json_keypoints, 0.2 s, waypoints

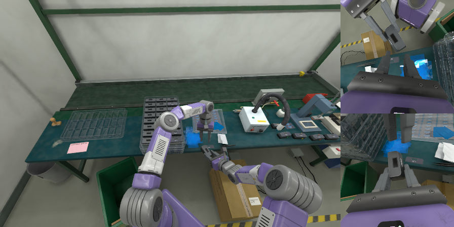R 484 128 79, 33 74 -59, 91 -41 -1, 39. L 535 195 116, -30 -36 -89, -38 89 -23, 37. Camera 29 51 909, 50 44 -75, 66 -75 0
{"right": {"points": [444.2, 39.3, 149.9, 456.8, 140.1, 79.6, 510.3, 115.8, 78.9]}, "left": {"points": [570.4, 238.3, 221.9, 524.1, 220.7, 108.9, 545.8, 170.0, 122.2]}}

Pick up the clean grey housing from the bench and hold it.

{"right": {"points": [435.2, 50.2, 145.7, 455.1, 148.5, 74.7, 502.3, 124.1, 73.9]}, "left": {"points": [571.6, 233.5, 219.2, 532.4, 217.8, 105.0, 542.0, 178.2, 114.8]}}
